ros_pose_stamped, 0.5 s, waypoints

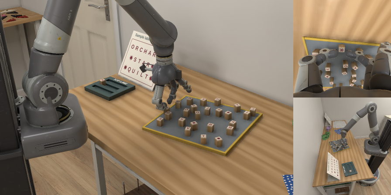R 488 98 49, 3 3 -100, 76 65 4, 20, tips 0 -23 158, 30 116 164, 0 20 160, -30 124 157. Base. Camera 45 -1201 748, 24 87 -44, 95 -30 -5
pose: {position: {x: 0.4879, y: 0.0977, z: 0.0486}, orientation: {x: 0.417, y: 0.909, z: 0.018, w: 0.007}}
gripper: {position: 0.0196}
thumb: {thumb_x: 0.0000, thumb_y: -0.0227, thumb_z: 0.1580}
index: {index_x: 0.0303, index_y: 0.1163, index_z: 0.1641}
middle: {middle_x: 0.0000, middle_y: 0.0202, middle_z: 0.1598}
ring: {ring_x: -0.0303, ring_y: 0.1243, ring_z: 0.1571}
base: {forward: 0.0000, left: 0.0000, turn_left: 0.000}

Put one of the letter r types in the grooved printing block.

pose: {position: {x: 0.4876, y: 0.0987, z: 0.0371}, orientation: {x: 0.417, y: 0.908, z: 0.019, w: 0.008}}
gripper: {position: 0.0097}
thumb: {thumb_x: 0.0000, thumb_y: -0.0182, thumb_z: 0.1580}
index: {index_x: 0.0303, index_y: 0.1244, index_z: 0.1569}
middle: {middle_x: 0.0000, middle_y: 0.0157, middle_z: 0.1598}
ring: {ring_x: -0.0303, ring_y: 0.1240, ring_z: 0.1570}
base: {forward: 0.0001, left: 0.0000, turn_left: 0.000}
